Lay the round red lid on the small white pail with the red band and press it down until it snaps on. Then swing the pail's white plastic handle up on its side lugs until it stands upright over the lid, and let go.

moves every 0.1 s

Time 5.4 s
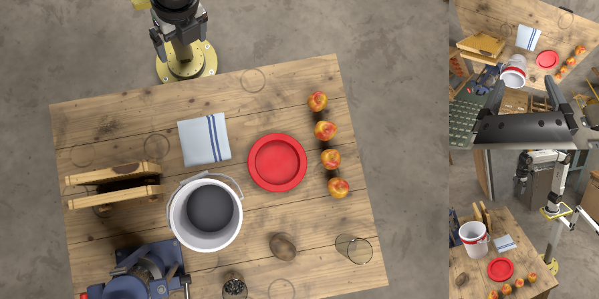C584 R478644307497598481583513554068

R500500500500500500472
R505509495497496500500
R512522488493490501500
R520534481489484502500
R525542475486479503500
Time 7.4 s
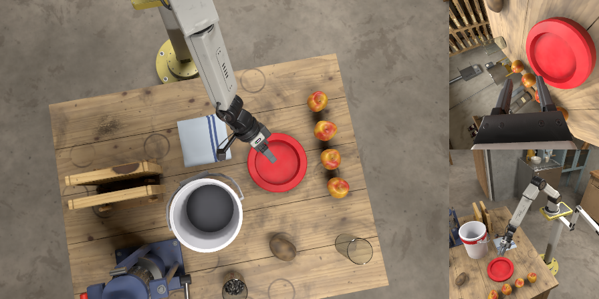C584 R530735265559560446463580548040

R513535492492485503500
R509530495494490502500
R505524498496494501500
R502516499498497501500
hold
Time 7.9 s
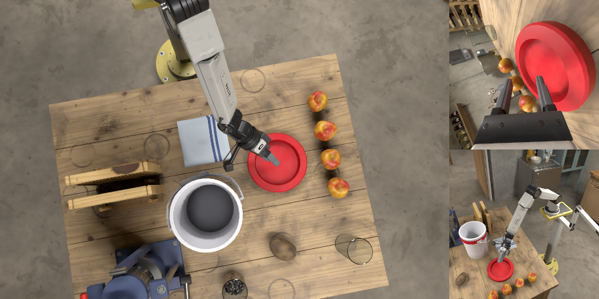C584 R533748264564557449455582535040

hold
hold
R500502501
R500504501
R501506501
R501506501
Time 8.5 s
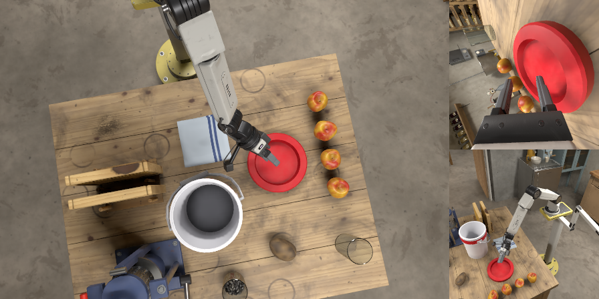C584 R533749264564558450455582535040

R501505501
R501505501
R501505501
R501506501
R500505501
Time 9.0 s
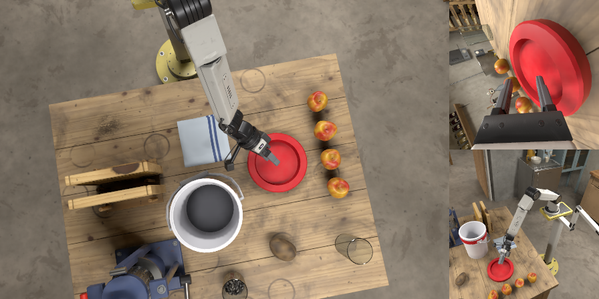C584 R534752264564557449455582535039

R500500500
hold
hold
hold
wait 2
R496501516499494498500
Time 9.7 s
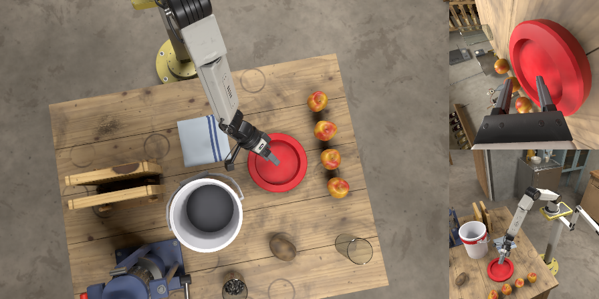C584 R534752265565557450455582535040

R493501532498488496500
R491501540497485496500
R491501541497484496500
R490501542498483495500
R491501543499483495500
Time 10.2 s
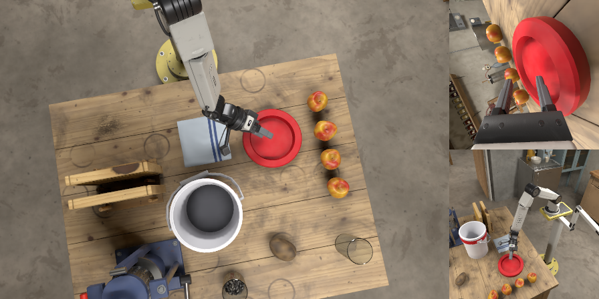C584 R529751286581549468455587518039

R491501543499484495500
R491501542498484495500
R491502542499483495500
R491502543500483495500
R491501544500483495500
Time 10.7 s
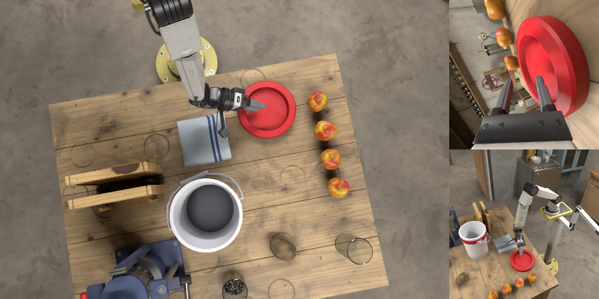C584 R524751308591540492460592503039

R491501545500482495500
R491502544500482494500
R491502543500483494500
R492502540501484495500
R493502535501486497500
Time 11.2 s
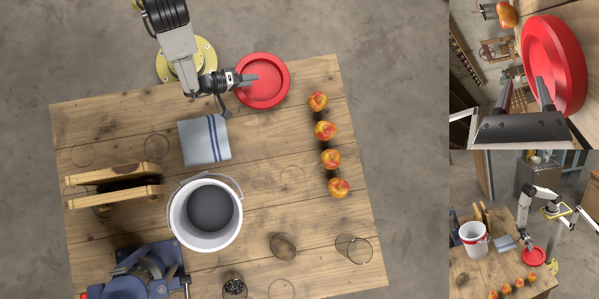C584 R520751329593530520471595493039

R496502523501491498500
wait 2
R500502501
hold
R500499501
R499496501
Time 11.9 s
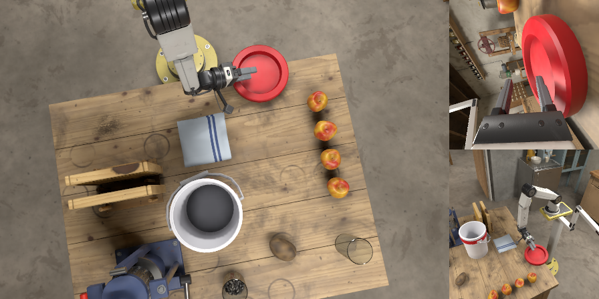C584 R519751333592529525472596492040

R491494503500499500500
R481494507500499499500
R475496514501499498500
R474497519501499498500
R475499521501499498500
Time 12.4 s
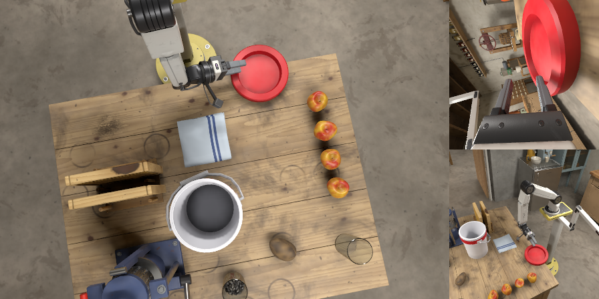C584 R510748338593527527474596493040

R476503521501499497500
R481513519
R488521517501499498500
R499527513501499498500
R508528509501499497500
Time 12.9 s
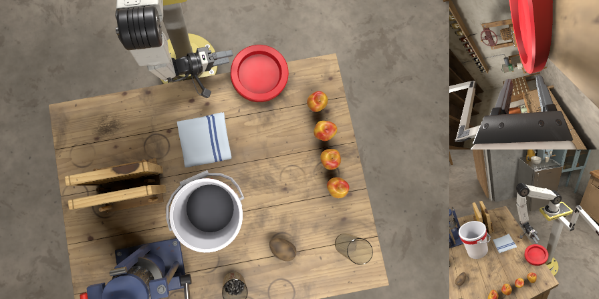C584 R502756348593522529479598494040

R516520506
R521511504500499498500
R521504504
R516501504
R509500502
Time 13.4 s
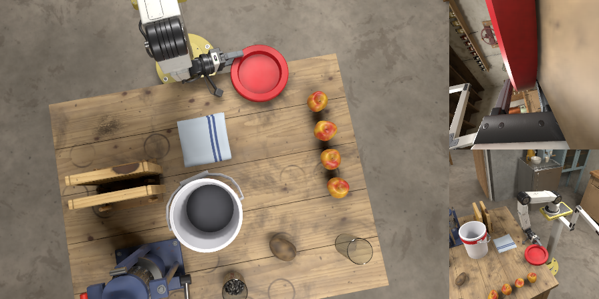C584 R511762351594519530482598494040

hold
hold
hold
R500498500500500500479
R500495500
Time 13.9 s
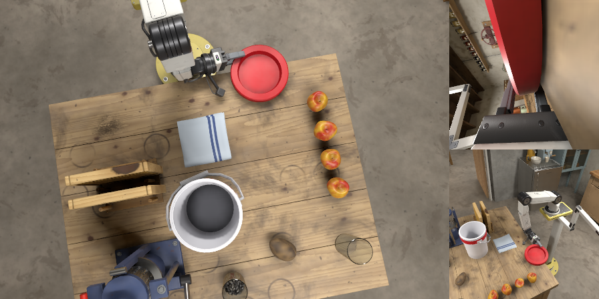C584 R512761351594519530482598494027

R500492500
R500490500
R500487500
R499483498500501501500
R500475488499505500500
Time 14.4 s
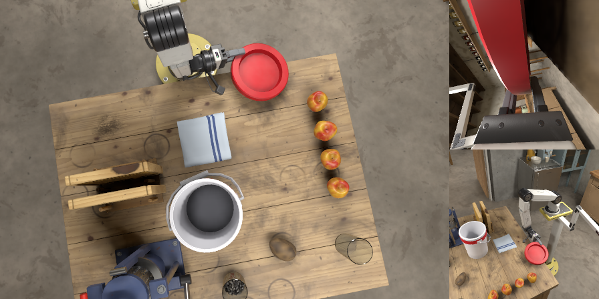C584 R512754350594519529482598494023

R500468476499510498495
R500461465499514497500
R500456458499517497500
R500452455499518497500
R500451455498518497500
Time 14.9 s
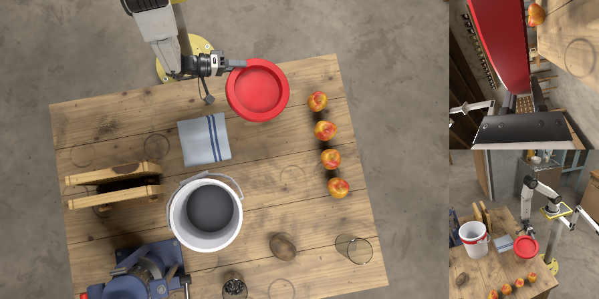C584 R512731330599515501485599497023

R499451454497519496500
R498452453497519496500
R498452453497519496500
R497453452498519496500
R495456450499520496500
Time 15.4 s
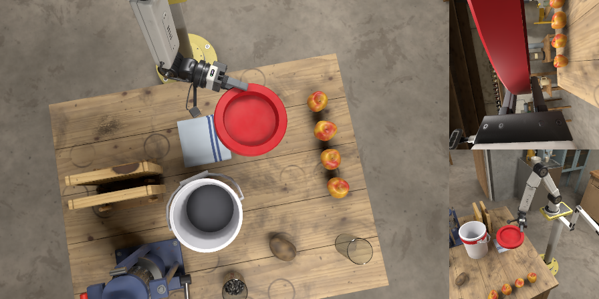C584 R511706304594508466490599497023

R493459447500521496500
R491465443502522496500
R489472441505522496500
R488480442507521496500
R487487446507520496500
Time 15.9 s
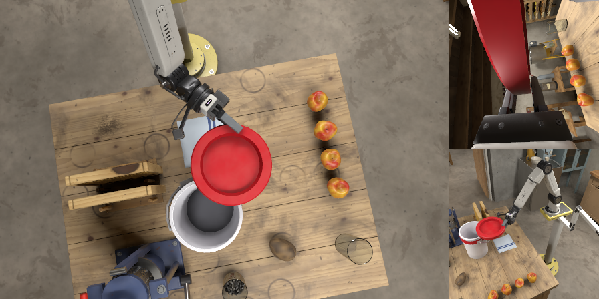C584 R505691274575506434498600507023

R488493453507518497500
R489496459507515498500
R491498467505512498500
R493498475503509498500
R497499486502505499500
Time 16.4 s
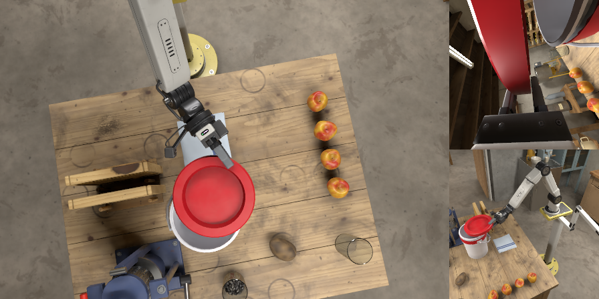C584 R501688256558510419506598516023

hold
R500500500
hold
R499500499
R496500490
R493501480
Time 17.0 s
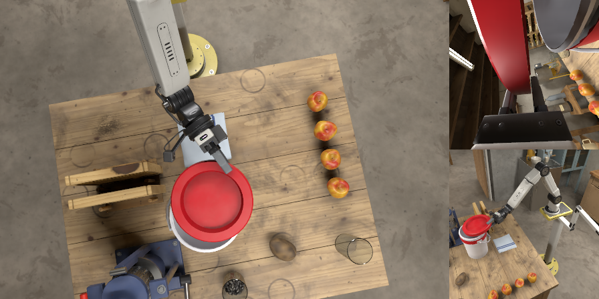C584 R500689253558510419506598517023

R491505474
R491510475499500500500
R493516483
R496520491
R499518497
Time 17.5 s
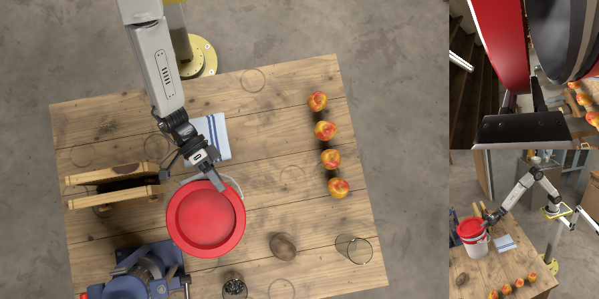C584 R496696244558510419506599516023

R500514500
R500507501
hold
R500500500
hold
R500500500500500500510
R500500500500500500505
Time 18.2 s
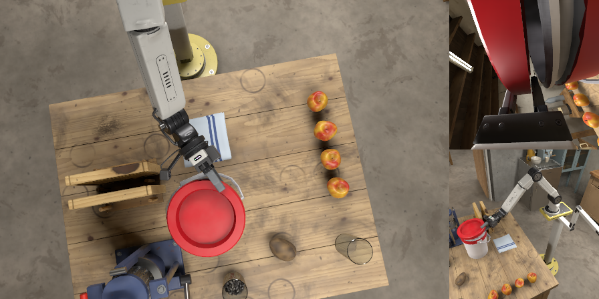C584 R496699244558510419506599516024

hold
hold
R501500501
R504499506
R506499510
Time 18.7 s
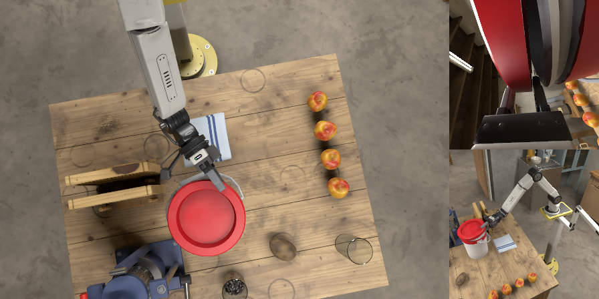C584 R497698245558510419506599516028

R505504508
R502509504
R500510502
R500509501
R502505504
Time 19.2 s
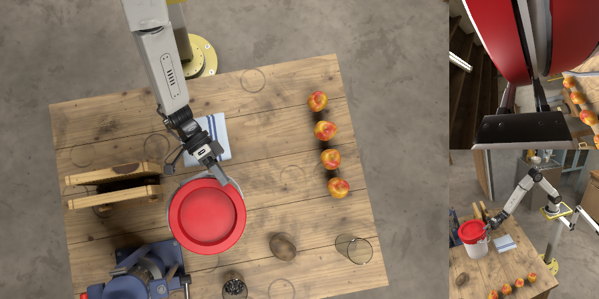C584 R498702248558510419506599516028

R504500507500500501500
R505489505502501503500
R503481500505503505500
R496480490508506507500
R488485478509509509500
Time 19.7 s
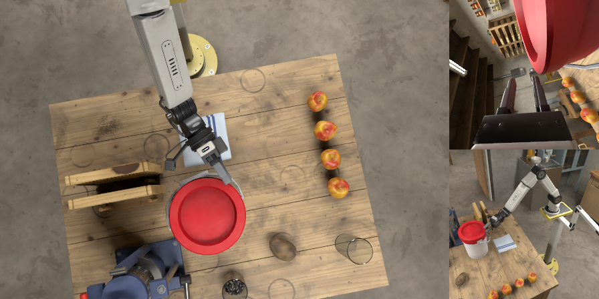C584 R499696248553519417500597522028

R483492468508509509500
R481498464507508509500
R481501465507508508500
R483501469506507508500
R486503476505506507500
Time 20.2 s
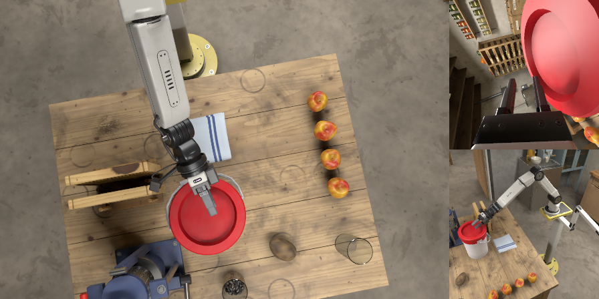C584 R490695230536537414489593536028

R489505484504505505500
R494504492502503503500
hold
hold
hold
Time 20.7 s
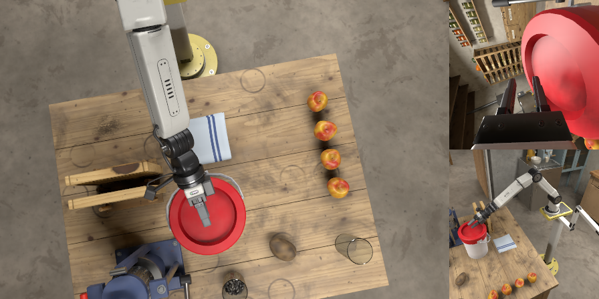C584 R487696226530542414486591540028

R502504498
R504507497
R503508498
R501506500
R499504500
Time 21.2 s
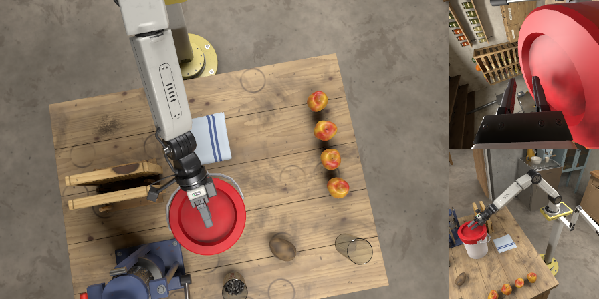C584 R488698225530541414486591539027

R497504500
R496504500
hold
R498506501
R498508501
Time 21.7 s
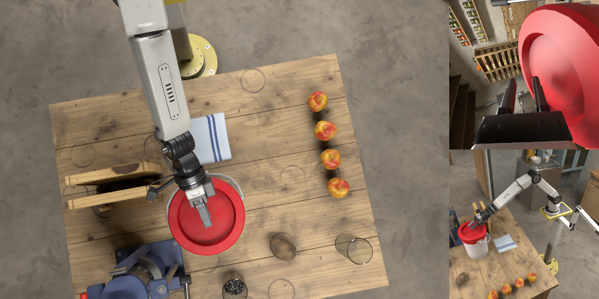C584 R487698225530541414487591539026

R498509502
R498511502
R498513503
R497515503
R497517504
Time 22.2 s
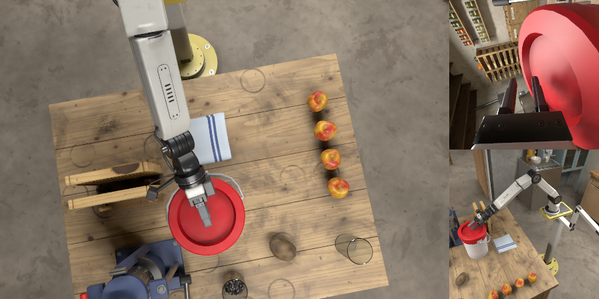C584 R487699225531539413487592537025

R497519504
R497521504
R497522505
hold
hold
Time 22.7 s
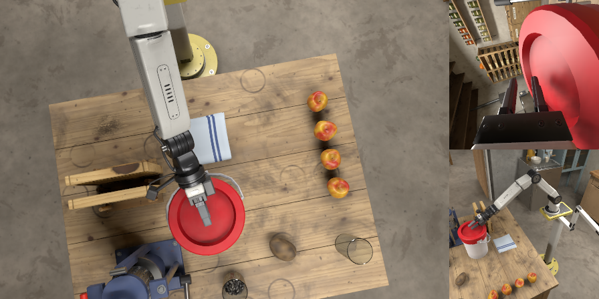C584 R487699226531537412488593535024

R498507503506500502507
R498493505
R494488517502500501500
R490484530496500499500
R488488541493501498500
